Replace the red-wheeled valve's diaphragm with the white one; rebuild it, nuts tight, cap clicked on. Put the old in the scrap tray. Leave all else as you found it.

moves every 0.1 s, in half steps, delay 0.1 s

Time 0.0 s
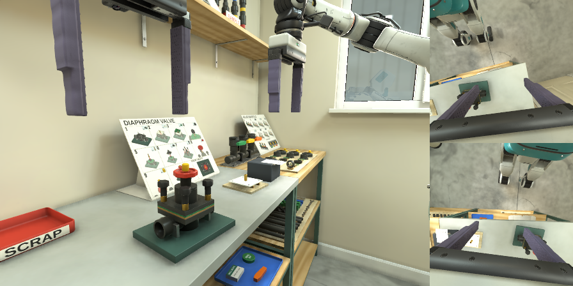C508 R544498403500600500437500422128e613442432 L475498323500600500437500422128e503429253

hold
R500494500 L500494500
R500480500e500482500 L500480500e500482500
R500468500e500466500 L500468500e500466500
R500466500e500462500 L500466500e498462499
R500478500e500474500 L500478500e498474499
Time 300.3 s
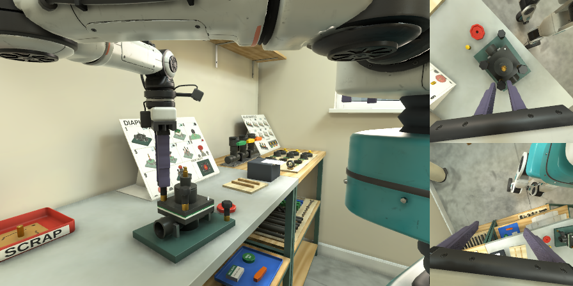C508 R607491429500600500414500449128e678447425 L468540383500600500544500410032e453473309

L500500500500430500500
L500500500500472500500
hold
hold
hold
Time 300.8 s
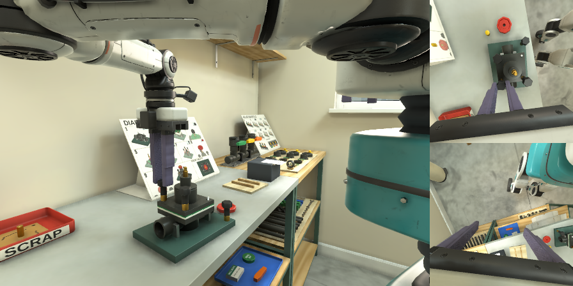C508 R607491429500600500414500449128e678447425 L468540383500600500578500437024e453473309

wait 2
L500500500500550500500
L500500500500600500500
L500500500500618500500e499496502
L501500498500618500500
L501500498500620500500
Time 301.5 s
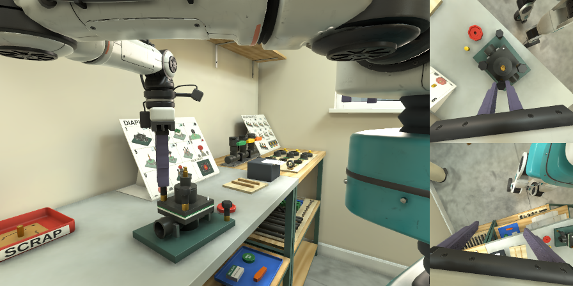C508 R607491429500600500414500449128e678447425 L468540383500600500519500402024e453473309

L501500498500620500500
L501500498500620500500e499496502
L501500498502620501500
L501500498502620501500
L501500498500618500500
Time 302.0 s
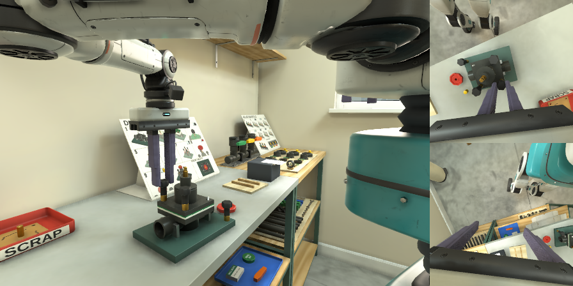C508 R607491429500600500414500449128e678447425 L468540383500600500420500440024e453472309

L500500497500618500500e499496502
L500500497500620500500
L500500497499620502500
L500500497499620502500
L500500497502620501500e498496499
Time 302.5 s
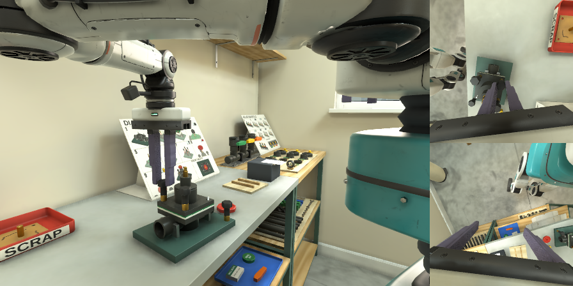C508 R607491429500600500414500449128e678447425 L468540383501600500411501546024e453473310

L500500497502618501500
L498500499502618501500
L498500499502620501500
L498500499502620501500
L498500499502620501500e498496496
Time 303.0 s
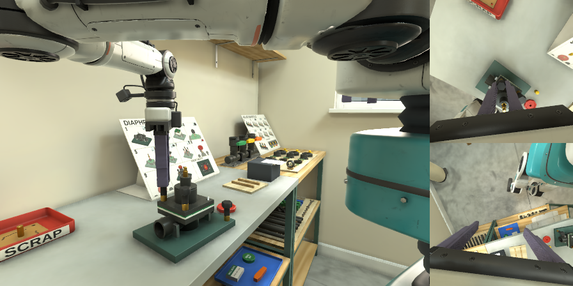C508 R607491429500600500414500449128e678447425 L468540383501600499503501600024e453473310

L498500499502620501500
L498500499502618501500
L497500500502618501500
L497500500502612501510e498496496
L499500502503570500508
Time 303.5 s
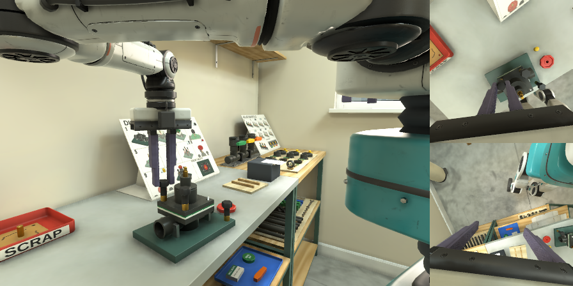C508 R607491429500600500414500449128e678447425 L468540383500600499591500542024e453473310

L500500500501514498500
L500500500500452500500
L500500500500406500500
L502500501500386500500
L500500500500382500500e498496499
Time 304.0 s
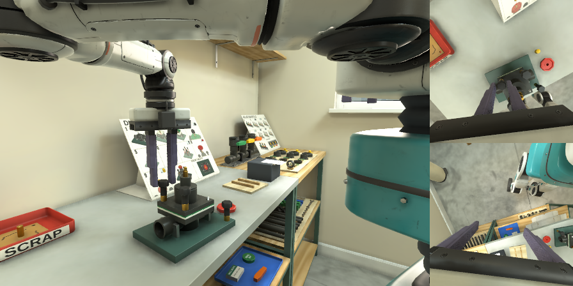C508 R607491429500600500414500449128e678447425 L468540383500600500576500565032e453473309

L500500500500380500500
L500500500500380500500
L500500500500382500500
L500500500500382500500e498496499
L500500500500380500500
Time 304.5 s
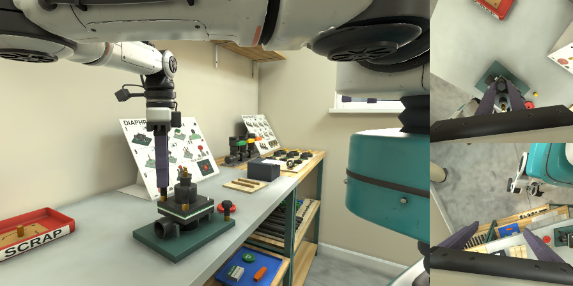C508 R607491429500600500414500449128e678447425 L468540383500600500476500597032e453473309

L500500500500380500500
L500500500498382499500
L500500500498382499500e499496502
L500500500500382500500
L500500500500382500500
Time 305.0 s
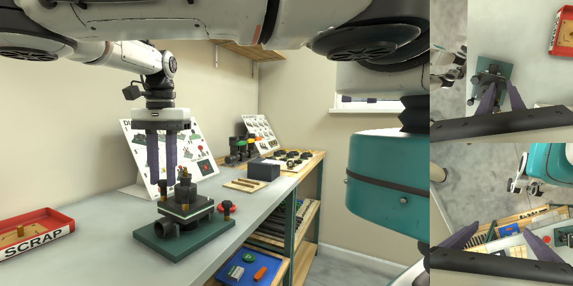C508 R607491429500600500414500449128e678447425 L468540383500600500402500521032e453473310

L500500500501380498500
L500500500500380500500e498496499
L500500500500382500500
L502500501500382500500
L500500500501380498500
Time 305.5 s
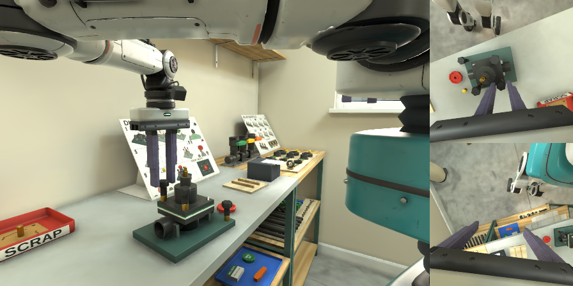C508 R607491429500600500414500449128e678447425 L468540383500600500438500421032e453472309

L500500500501380498500e498496499
L498500499500382500500
L500500500500382500500
L500500500501382498500
L500500500501390498484e499496502
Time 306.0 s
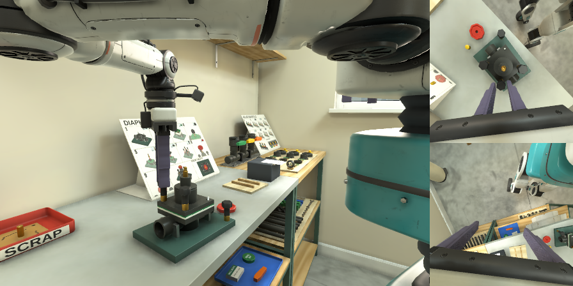C508 R607491429500600500414500449128e678447425 L468540383500600500544500410032e453473309

L500500500498430499500
L502498501500472500500
hold
L500500500
hold
L500500500500500500491
hold
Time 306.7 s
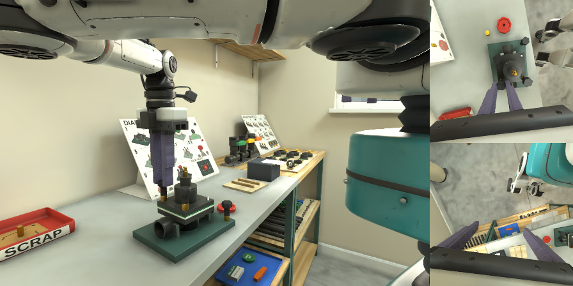C508 R607491429500600500414500449128e678447425 L468540383500600500578500437024e453472309

hold
L500500500500550500500
L500500500500600500500
L500500500500618500500
L500500500502618501500e498496499
L501500498502620501500
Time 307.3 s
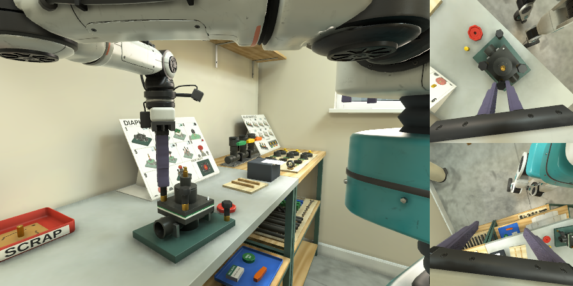C508 R607491429500600500414500449128e678447425 L468540383500600500519500402024e453473310

L501500498500620500500
L501500498500620500500
L501500498500620500500e498498496
L501500498500620500500
L501500498500618500500
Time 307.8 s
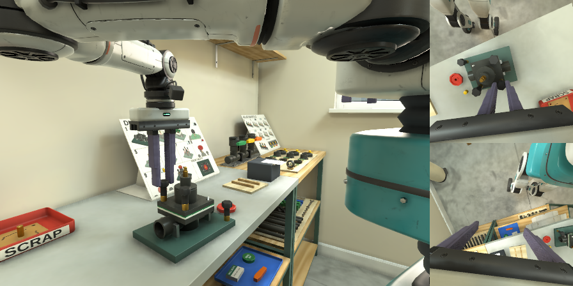C508 R607491429500600500414500449128e678447425 L468540383500600500420500440024e453473310

L500500497500618500500
L500500497500620500500e498496496
L500500497500620500500
L500500497500620500500
L500500497500620500500
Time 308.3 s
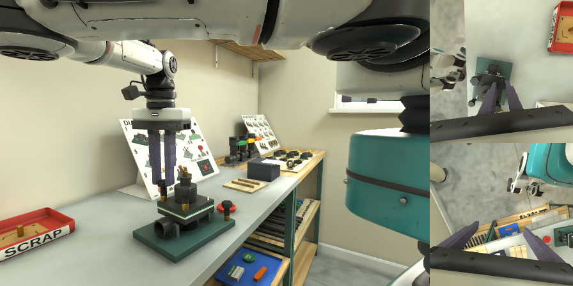C508 R607491429500600500414500449128e678447425 L468540383500600500411500546024e453473310

L500500497500618500500e498496496
L498500499500618500500
L498500499500620500500
L498500499500620500500
L498500499500620500500e498496499
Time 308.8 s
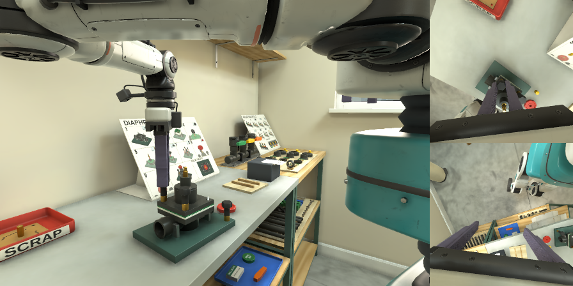C508 R607491429500600500414500449128e678447425 L468540383500600500503500600024e453473310

L498500499500620500500
L498500499500618500500
L498500499500618500500
L498500499500612500510e498496499
L500500500500570500508
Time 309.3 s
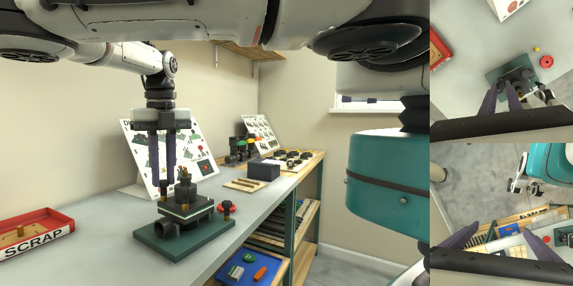C508 R607491429500600500414500449128e678447425 L468540383500600500591500542024e453473310

L500500500500514500500
L500500500500452500500
L500500500500406500500
L500500500500386500500
L500500500500382500500e498496499
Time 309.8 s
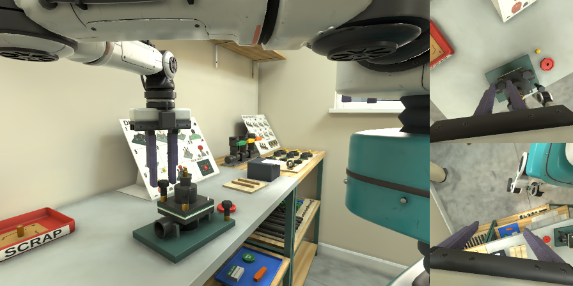C508 R607491429500600500414500449128e678447425 L468540383500600500576500564034e453473310

L500500500500380500500
L500500500500380500500
L500500500500382500500
L500500500500382500500e498496499
L500500500500380500500
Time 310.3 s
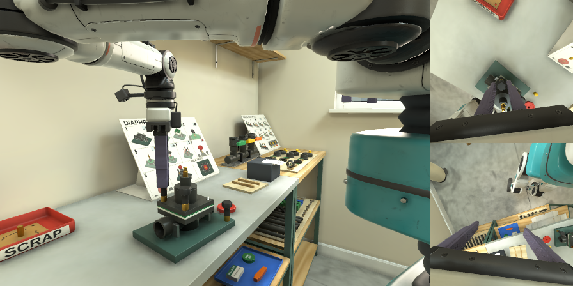C508 R607491429500600500414500449128e678447425 L468540383500600500476500597032e453473309

L500500500500380500500
L500500500500382500500
L500500500500382500500e499496502
L500500500500382500500
L502500501501382498500
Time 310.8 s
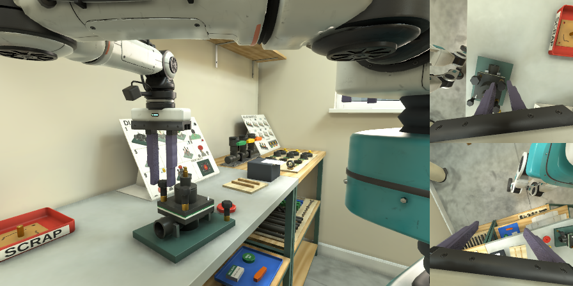C508 R607491429500600500414500449128e678447425 L468540383500600500402500521032e453473309

L500500500501380498500
L500500500500380500500e499496502
L500500500498382499500
L500498500501382498500
L500500500501380498500
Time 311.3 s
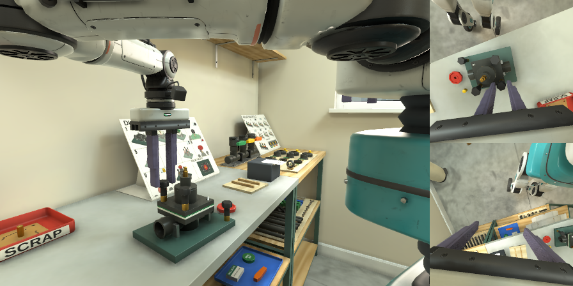C508 R607491429500600500414500449128e678447425 L468540383500600500438500421032e453472309

L500500500500380500500e499496502
L500500500498382499500
L500500500500382500500
L500500500500382500500
L500500500501390498484e499496502
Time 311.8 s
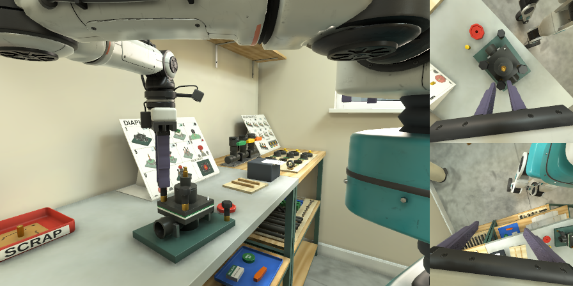C508 R607491429500600500414500449128e678447425 L468540383500600500544500410032e453473309

L500500500501428498500
L500500500500472500500
hold
hold
hold
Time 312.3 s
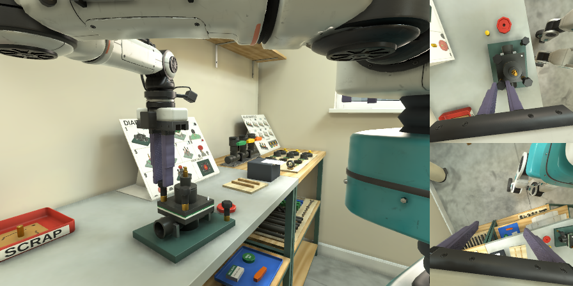C508 R607491429500600500414500449128e678447425 L468540383500600500577500437024e453472309

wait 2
L500500500500550500500
L500500500500598500500
L500500500500616500500
L500500500500618500500e499496502
L500500500500618500500
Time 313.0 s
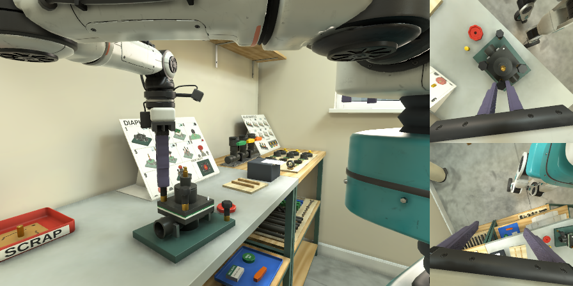C508 R607491429500600500414500449128e678447425 L468540383500600500520500402024e453473309

L501500498500618500500
L501500498502618501500
L501500498502618501500e498496499
L501500498500620500500
L501500498500620500500
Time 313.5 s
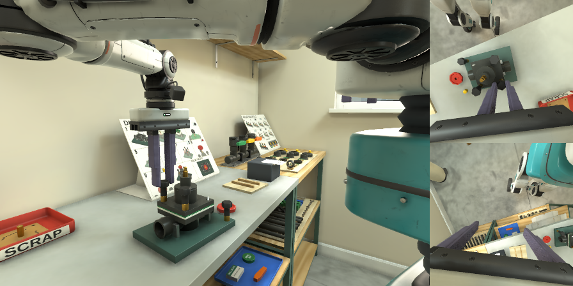C508 R607491429500600500414500449128e678447425 L468540383500600500421500439024e453473309

L500500497500618500500
L500500497500618500500
L500500497500618500500e499494502
L500500497500618500500
L500500497502618501500
